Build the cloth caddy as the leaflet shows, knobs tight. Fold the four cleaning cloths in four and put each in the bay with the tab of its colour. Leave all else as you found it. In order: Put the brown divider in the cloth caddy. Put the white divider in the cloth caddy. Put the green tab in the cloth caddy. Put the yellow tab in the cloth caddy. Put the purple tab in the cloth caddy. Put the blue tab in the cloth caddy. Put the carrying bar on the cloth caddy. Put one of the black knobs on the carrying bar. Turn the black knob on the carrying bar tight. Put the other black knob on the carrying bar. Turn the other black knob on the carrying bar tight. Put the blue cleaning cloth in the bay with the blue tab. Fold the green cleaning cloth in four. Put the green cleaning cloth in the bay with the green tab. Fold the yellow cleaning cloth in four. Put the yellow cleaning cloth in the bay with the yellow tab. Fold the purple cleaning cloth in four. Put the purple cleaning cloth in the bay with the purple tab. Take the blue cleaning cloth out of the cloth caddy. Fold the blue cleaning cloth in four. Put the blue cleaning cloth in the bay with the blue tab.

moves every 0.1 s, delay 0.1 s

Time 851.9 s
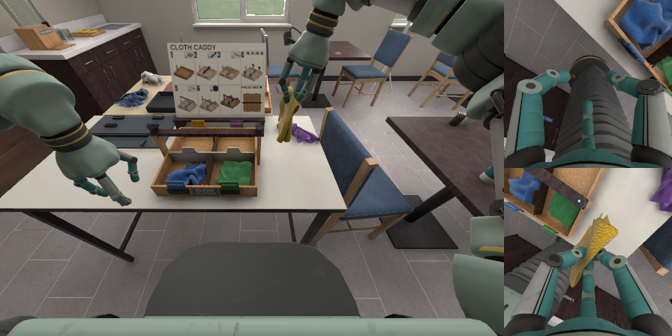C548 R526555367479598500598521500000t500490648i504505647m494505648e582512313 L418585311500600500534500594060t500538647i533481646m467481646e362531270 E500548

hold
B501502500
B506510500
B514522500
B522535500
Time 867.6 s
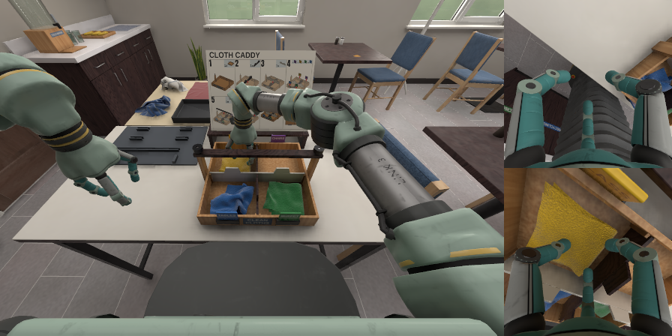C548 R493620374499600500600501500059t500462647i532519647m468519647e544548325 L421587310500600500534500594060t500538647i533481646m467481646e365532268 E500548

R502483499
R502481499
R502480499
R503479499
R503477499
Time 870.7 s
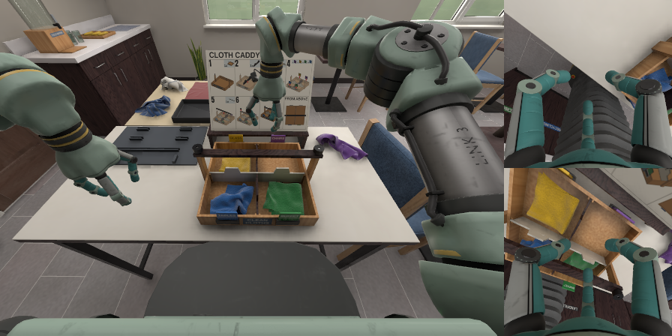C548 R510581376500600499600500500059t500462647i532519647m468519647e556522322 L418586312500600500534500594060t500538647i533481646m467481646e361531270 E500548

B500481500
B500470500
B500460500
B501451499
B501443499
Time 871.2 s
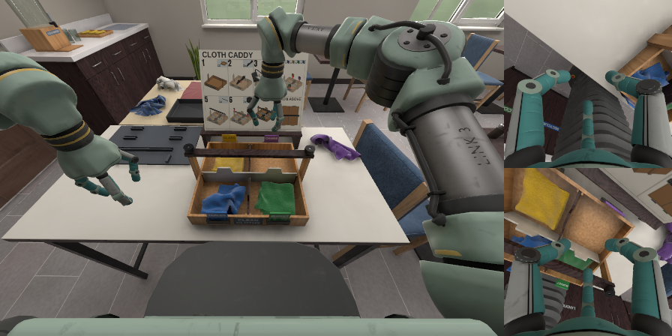C548 R520582374500600500600500500059t500462647i532519647m468519647e570524320 L428587309500600500534500594060t500538647i533481646m467481646e375533269 E500548

B501437499
L500499499 B500432500
R501499498 B500429500
B500426500
B501426499
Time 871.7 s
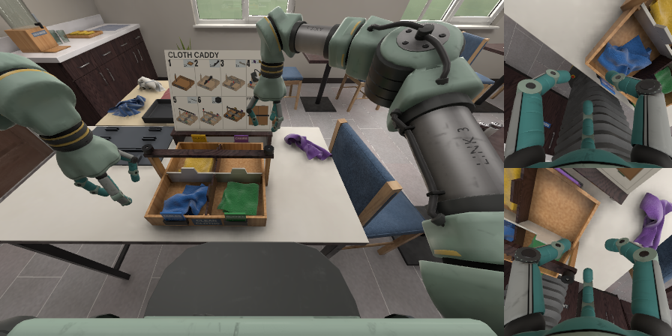C548 R519579377500600499600500501059t500462647i532519647m468519647e570520323 L428584311500600500533500594060t500538647i533481646m467481646e375530270 E500548

B501427499
B501431499
B501435500
B501441500
B500448500
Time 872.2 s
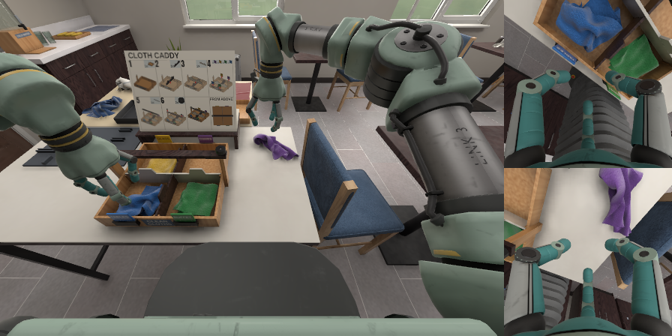C548 R519581375500600499600500500059t500462647i532519647m468519647e566522321 L426586311500600500535500594060t500538647i533481646m467481646e371532269 E500548

B500457499
B500467499
B500477500
B500487500
hold
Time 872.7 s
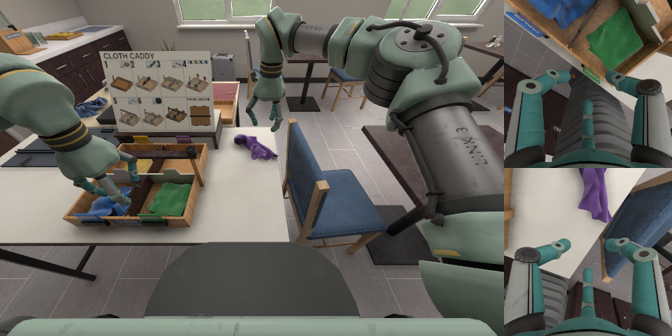C549 R513580374499600500600501502059t500462647i532519647m468519647e558521320 L421585308500600500533500594060t500538647i533481646m467481646e364531265 E500548

hold
hold
hold
hold
hold
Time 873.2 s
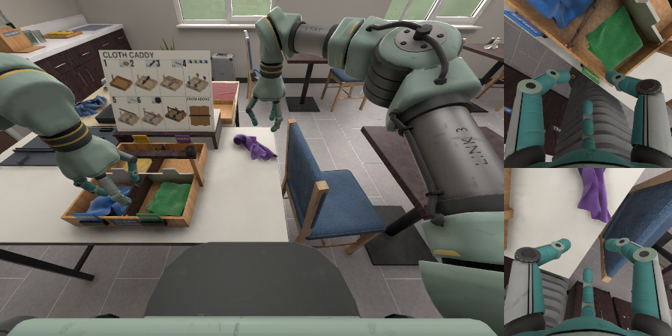C548 R514584377500600499600500501059t500462647i532519647m468519647e560525324 L422589312500600500534500594060t500538647i533481646m467481646e366534271 E500548

R504500498500502500500 L506497500500501500500
R505500498500505500500 L510496501500502500500t500499500
R508501498500510500500 L516494502500505500500i499500500
R513502498500515500500t500501500i499499500m502499500 L523492503500507500500
R516503498500519500500m501500500 L529491504500509500500i499501500
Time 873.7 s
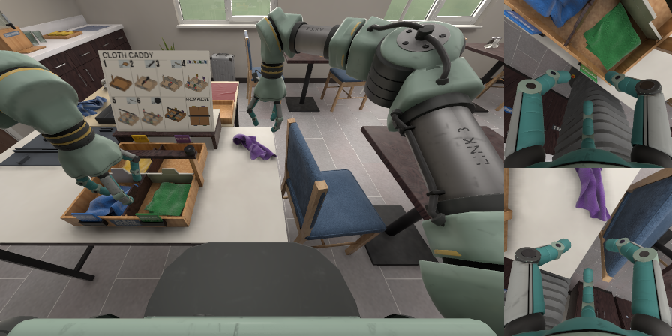C549 R513580374500600499600500496059t500462647i532519647m468519647e561521320 L423584308500600500535500594060t500537647i533481646m467481646e367529269 E500548

R519504497500522500500m501499500 L534490505500510500500
R519504497500523500500t500501500 L536489506500511500500
R520504497500524500500i499500500m501499500 L536488506500511500500t500499500
R520504497501524500500t500501500 L536489506500511500500t500496499i495503499m505503499
R520504497501524500500 L537489506500511500500t500499500i499500500m500501500
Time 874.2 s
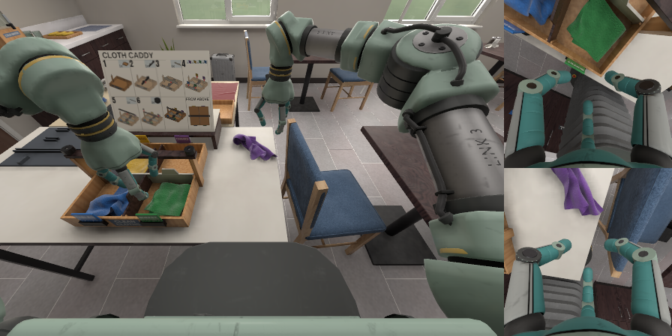C548 R521586377500600499595500470057t500463647i531518647m469518647e567526323 L435585315500600500547500588059t500537647i532481646m467481646e373528282 E500548

R520504497501524500500t500501500 L537489506500511500500m500501500
R520504497500524500500i499499500m501500500 L538488506501511500500i501499501m499500501
R520503498500524500500t500501500 L537488506501511500500
R520503497500524500500 L537488506500511500500
R520503498500524500500t500501500 L536489507500511500500
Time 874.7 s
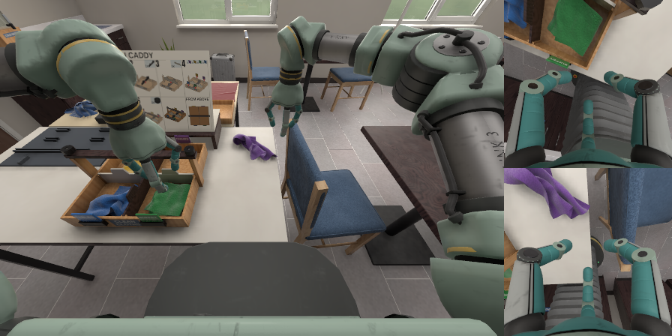C548 R528588377500600500581500442054t500465647i530518647m470517647e574527322 L448581318500600500559500581056t500536647i531482647m468482647e383523293 E500548

R520504497500524500500m501499500 L536491509500511500500t500499500i498501499m502501499e532487523
R520504498500524500500t500504499i495497499m506497499 L534494512500512499500i499501500m501500500
R519504497500524500500t500501500i499500500m501500500 L531498516501512499500m501500500
R519504498500525500500t500504499i495497499m505497499 L528501520501512499500
R518504497500524500500t500499500i501501500m498501500 L525505523501512499500t500499500i498501500m502501500
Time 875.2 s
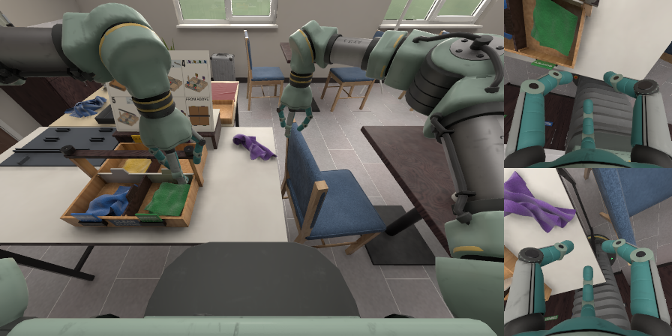C548 R536590376500600500557500418048t500467646i528516646m473516646e581528321 L462578323500600500572500570054t500535646i530483647m469482647e396518303 E500548

R517504498500524500500 L524507526501513498500i499500500m501500500
R515504499500524500500i502501501 L523508528501513498500
R512504500500524500500 L523508528501513498500i501500500
R510504500500524500500 L522508528501512498500i500500499
R508504501500524500500 L523508528502512498500i500500499
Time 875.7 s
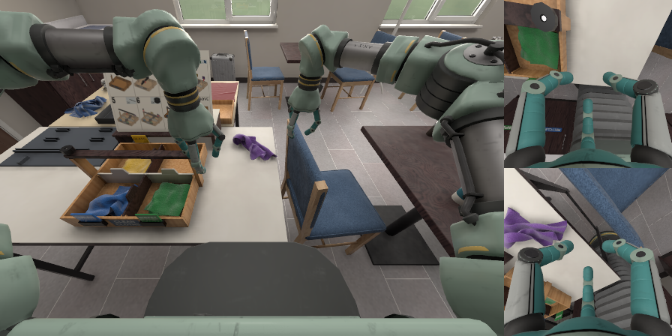C548 R541592376500600500528500404051t500467646i529517647m471517646e585530320 L471581333502600501582498557052t500534646i530483647m471483647e404520310 E500548

R507504501500524500500 L523508528502512498500i499500500
R507504501501524500500 L523509528502513498500i500500501
R507504501501524500500 L522508528501513499500m501501500
R507505501500524500500 L522508527501513499500t500499500
R507505501500524500500 L522508527501512499500
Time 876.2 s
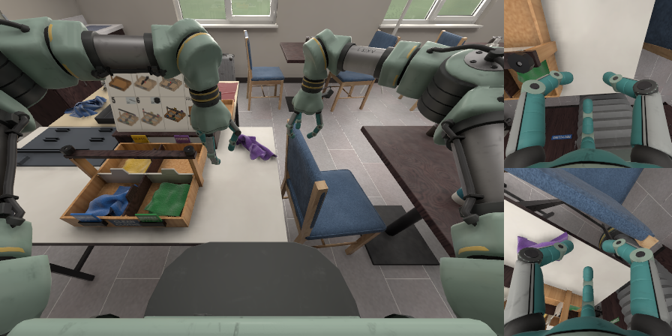C548 R544593377500600500500500400051t500467646i529517647m471517646e586531320 L479584343504600502590496544052t500534646i529483647m471483647e412522314 E500548

R507505502500524500500 L522509528501512498500
R507505502500524500500 L521510528501512498500i498501499m501501500
R506504501500524500500 L519512528502512497500i499501500m500500499
R506504501500524500500 L517513528503510497500m499500500
R506504501500524500500 L515515528503509497500m499500500
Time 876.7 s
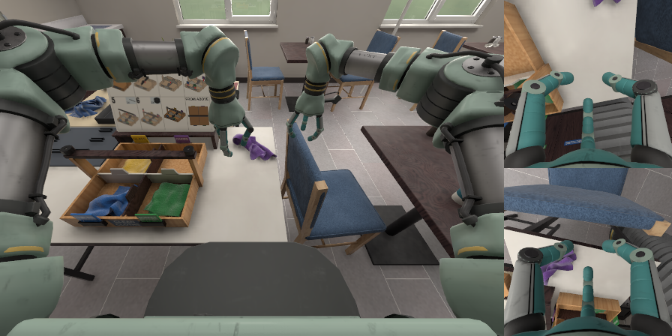C548 R546596378500600500466500406051t500467646i529517647m471517646e587534320 L487589355507600502596493528050t500533646i528484647m472484646e423526320 E500548

R506504501500524500500 L513517528503508497500
R506504501500523500500 L511518529503508496500
R505504501500522500500 L511519529503508496500
R504503501500518500500 L510519529503508496500
R503502500500513500500 L510519529503508496500
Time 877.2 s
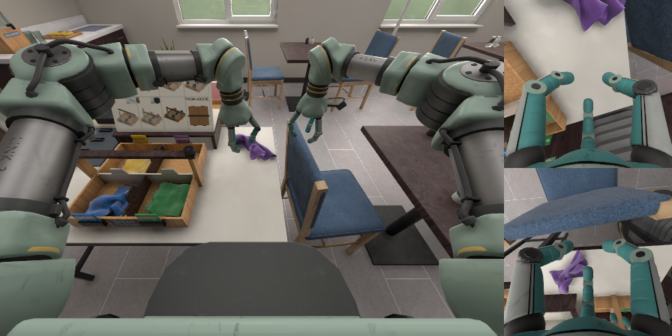C548 R549598379500600500440500420051t500467646i529517647m471517646e588536320 L492596367511599504598488517050t500533646i528484647m471484646e429533323 E500548

R502500499500508500500 L510519528503508496500
L510519528503507496500
L511519528503507496500
L510519528503507496500
L510519526503507496500
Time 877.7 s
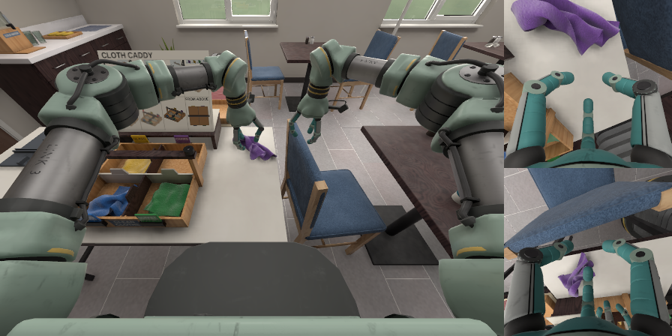C548 R549599380500600500432500426051t500467646i529517647m471517646e588536320 L496602377516599505598483508050t500533646i528484647m471484646e434539325 E500548

L508518523503506497500
L506518518502505498500
L504517513
L502517509501501499500
L502517506
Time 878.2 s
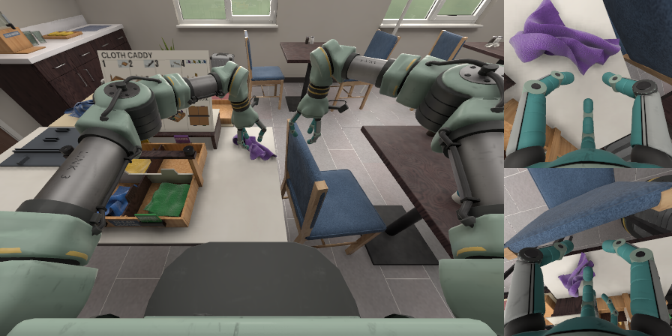C548 R549599379500600500432500426051t500467646i529517647m471517646e588536320 L500611386520598506598480499050t500533646i528484647m471484646e443547327 E500548

L501517505
L501516504
L500515504
L501514503
L500511503
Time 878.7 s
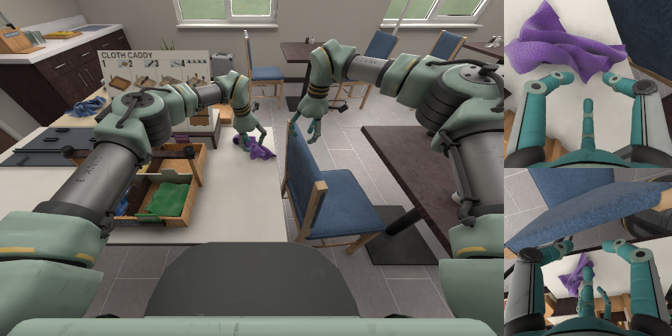C548 R549599379500600500432500426051t500467646i529517647m471517646e588536320 L500617389521598507598479500050t500533646i528484647m471484646e447552328 E500548

L500509501
L499505500
hold
hold
hold
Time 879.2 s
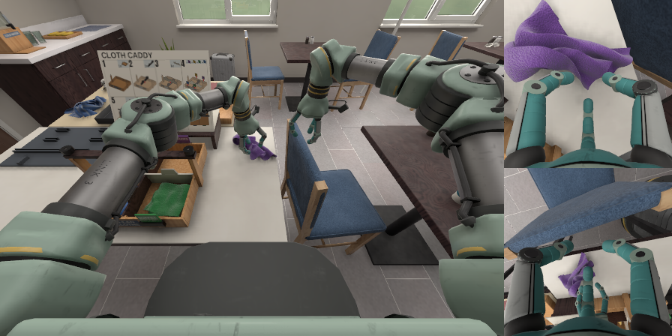C548 R549599379500600500432500426051t500467646i529517647m471517646e588536320 L501620390521598507598479500050t500533646i528484647m471484646e448554328 E500548

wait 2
R498499499 L498499497
R497498498 L497498497
hold
R498498498
hold
L499499497
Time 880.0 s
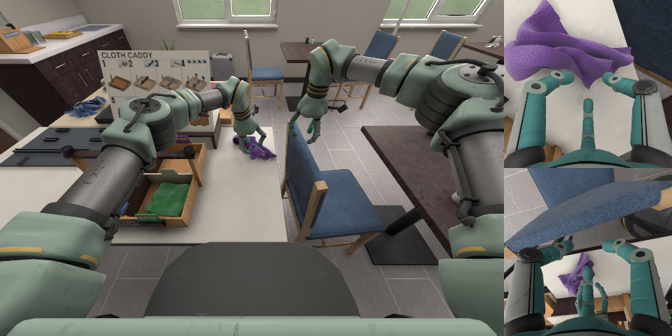C548 R549599379500600500432500426051t500467646i529517647m471517646e588536320 L500620390521598507598479500050t500533646i528484647m471484646e447554328 E500548

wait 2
L498501498m501500500
L498502498i498501499
L497505499t500496499i494503498m505502499
L497507499t500498500i499501500m502501500
L496510499t500495499i494503498m506503498
L496511499t500499501i501499501m500500501
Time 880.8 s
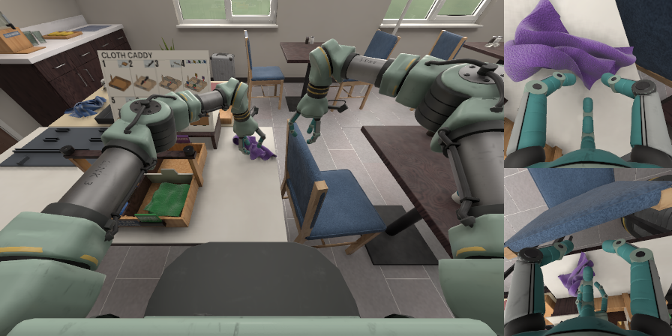C548 R549599379500600500432500426051t500467646i529517647m471517646e588536320 L500622390521598507598479500044t500531646i525485646m474485646e447555328 E500548

L496512499t500497499i495503499m504502499
L496512499t500501501i502499501m498499501
L497511499
L498509498i503498501
L499508498
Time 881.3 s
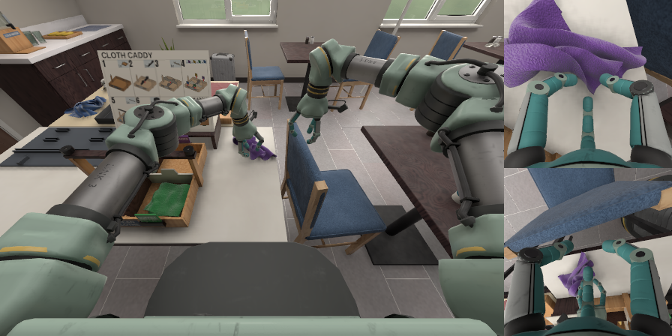C548 R549599379500600500432500426051t500467646i529517647m471517646e588536320 L499627390521598507598479500042t500530647i525486646m475485646e448558327 E500548

L499506497
L499506498
L499505498
L499504498
hold
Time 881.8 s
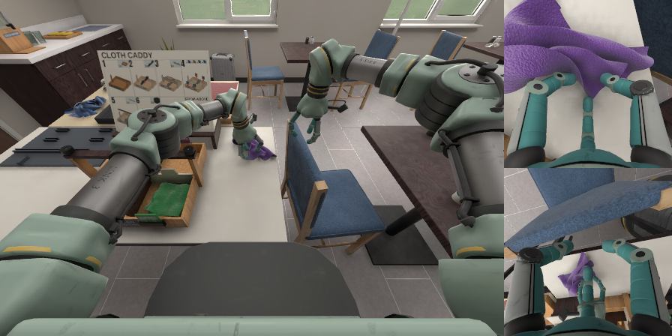C548 R549599379500600500432500426051t500467646i529517647m471517646e588536320 L498630390521598507598479500043t500530647i526485647m474485646e448560327 E500548

L499501497
hold
hold
hold
hold
Lt500496499i496502499m503502499
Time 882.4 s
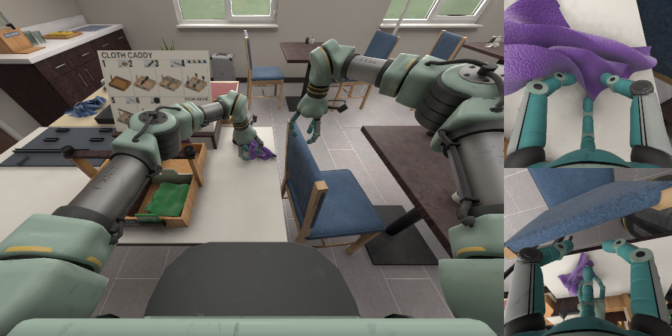C548 R549599379500600500432500426051t500467646i529517647m471517646e588536320 L499631390521598507598479500043t500530647i526485647m474485646e448560327 E500548

Lt500491497i490506496m510506497
Lt500486495i484510493m516509494
hold
Lt500491497i489506495m511506495
Lt500497500i497501500m503502500
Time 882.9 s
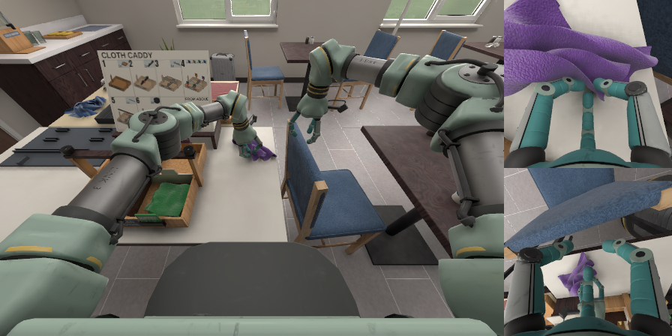C548 R549599379500600500432500426051t500467646i529517647m471517646e588536320 L499631390521598507598479500009t500515642i510495640m490494641e448560327 E500548

L498499498t500500501i500499502m499500501
Lt500502503i504498504m496498504
hold
Li503499502m497498502
Lt500497499i497502499m503502499
Lt500498500i498501500m502501500
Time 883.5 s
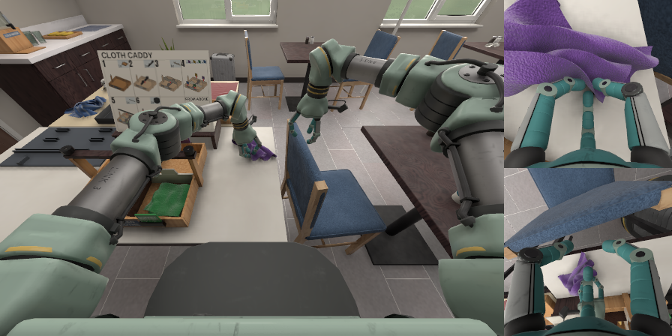C548 R549599379500600500432500426051t500467646i529517647m471517646e588536320 L498631390521598507598479500012t500515644i511493643m488493644e448560327 E500548

L499499497t500494498i493504497m507504497
Lt500490496i489506494m511506494
Lt500486493i483509489m517509489
L499499498i486508491m513507491
Lt500488494i486509491m514508491
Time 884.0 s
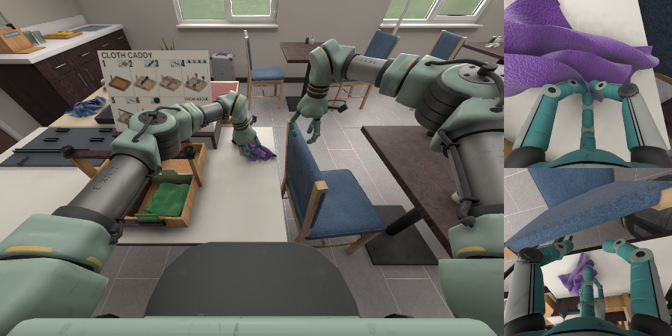C548 R549599379500600500432500426051t500467646i529517647m471517646e588536320 L498631390521598507598479500000t500509643i505495641m494496642e448561327 E500548

L499499498t500487493i485510490m516509489
Li485511489m516510489
Lt500486492i484511488m517510488
hold
L499499497t500485492
hold
L498500498
Lm518511487
Lt500485491i483512487
hold
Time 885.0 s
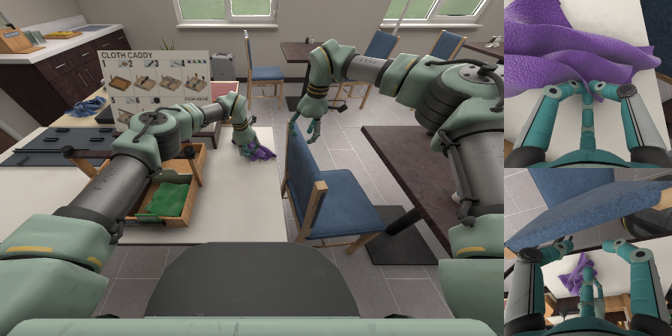C548 R549599379500600500432500426051t500467646i529517647m471517646e588536320 L498632391521598507598479500000t500509644i505496642m494496643e448561327 E500548

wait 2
R497499499t500501500i497498499m502498500 L498497497t500484491
R495500500t500505499i492495497m507496498 L497496496
R492501502t500501500i497498499m502499500 L494495496
R489502503t500504499i495497498m506497498 L493494495
R486503504t500498501i504502502m497502501 L491492495m519511486
R484504504t500499501 L490491495
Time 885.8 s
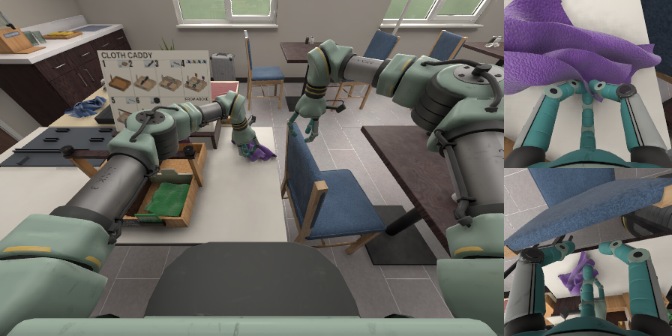C548 R547599380500600500432500426042t500469646i524514645m475514646e586537321 L497631390521598507598479500000t500509644i505495642m494496643e446560327 E500548

R483504505 L489490495
R482504505i501501500m499500500 L489491494
R482505506 L488492494
R482505506 L488493494
R483506505 L487494495499500500500
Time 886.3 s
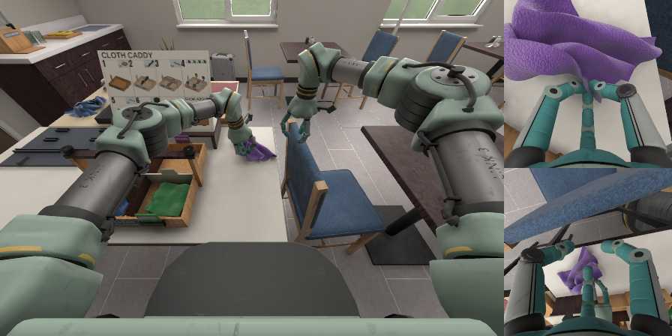C548 R541601383500600500432500426046t500468647i527515647m473515646e580538323 L494628389521598507598479500000t500509644i505495643m494496643e441558327 E500548

R484507504t500501500 L487495495
R485509503m500500501 L487496495498500500500
R486510502 L487496495498500500500
R487511502 L487497495
R487511501 L487497495498500500500
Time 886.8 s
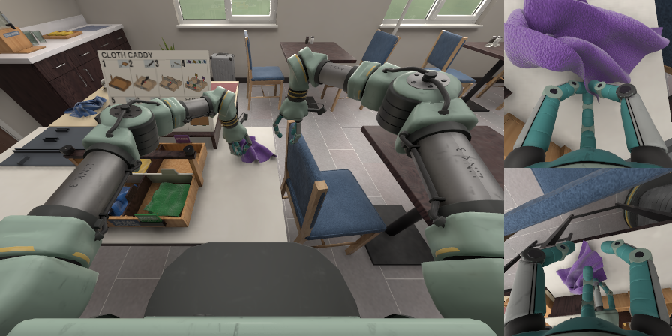C548 R536604385500600500432500426046t500469647i527515646m473515647e574541325 L489627387521598506598479500000t500509644i505495643m494496643e436557327 E500548

R487511501 L486497495
R487511501t500501500i499499500m502499499 L486496495498500500500
R487511501m501500500 L487496495
R487510501 L487497495498500500500
R488510501 L487497495498500500500
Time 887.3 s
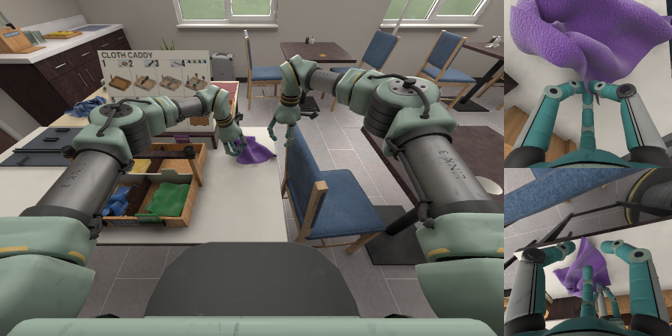C548 R531609386500600500432500426044t500470647i526515646m474515647e569544326 L484626386521598504598479500000t500509644i505495643m494496643e432556326 E500548

R488510501 L487497495
R489509501i501500500 L488497496498500500500
R490508501t500499500 L489497496
R492506500 L491497496
R494505499 L493498496499500500500
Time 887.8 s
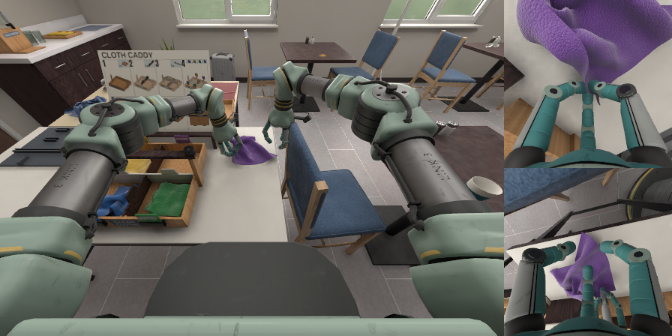C548 R526613387500600500432500426045t500470647i526515646m474515647e564547327 L479626385521598501598479501000t500509644i505495643m494496643e428555326 E500548

R497503499 L496498497
hold
hold
hold
hold
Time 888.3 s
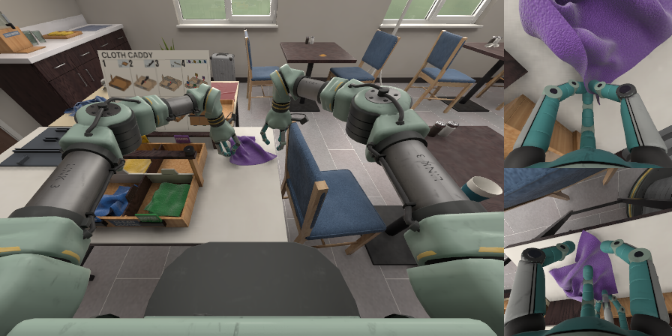C548 R525615388500600500432500426045t500469647i527515646m474515647e562548328 L478625385521598500598479501000t500509644i505495643m494496643e428555325 E500548

hold
hold
R501498497
L501498498
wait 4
R499501498
R498504498i500501500m499500500
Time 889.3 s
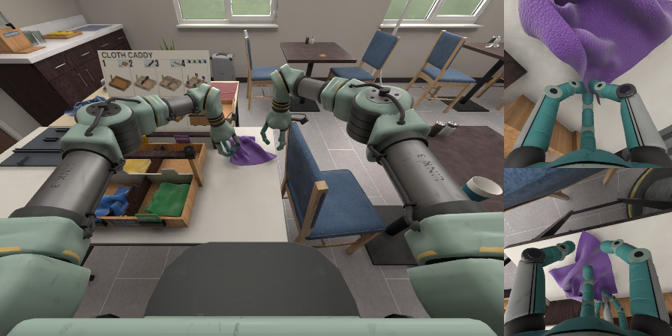C548 R525615388500600500432500426045t500469647i527515646m474515647e563548328 L478625385521598500598479501000t500509644i505495643m494496643e428555325 E500548

R497507499500499500500
R495509500500498500500t500499500i501501500
R494511500500497500500
R493513500500497500500t500498500i502501500m499501500
R493515500500497500500
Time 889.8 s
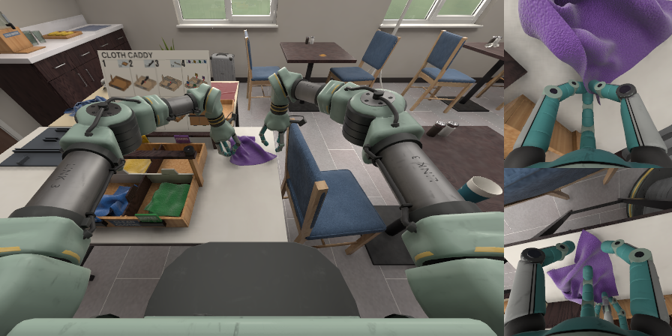C548 R523618388500600500434500425047t500469647i527516646m473515647e560551328 L478625385521598500598479501000t500509644i505495643m494496643e428555325 E500548

R492515500501496500500m498501500
R492515501501496500500t500499500
R492515501t500499500i501501500
R494515500500497500500
R494513500500497500500
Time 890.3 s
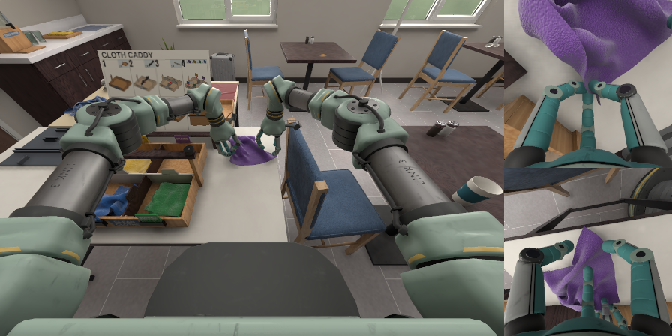C548 R520624389500600500437500422051t500467647i529517647m471517647e555555328 L478625385521598500598479501000t500509644i505495643m494496643e428555325 E500548

R496511499
R497510499
R499508498
R500507498
R501506497
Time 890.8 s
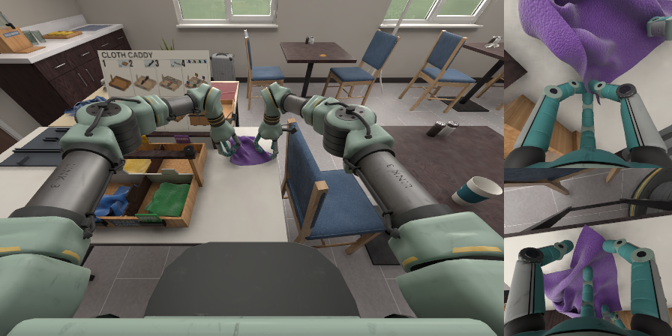C548 R519629390500600500439500421051t500466647i529517647m471517647e552558328 L478625385521598500598479501000t500509644i505495643m494496643e428555325 E500548

R501506497
R501506497
R501505497
R501504497
R501503497
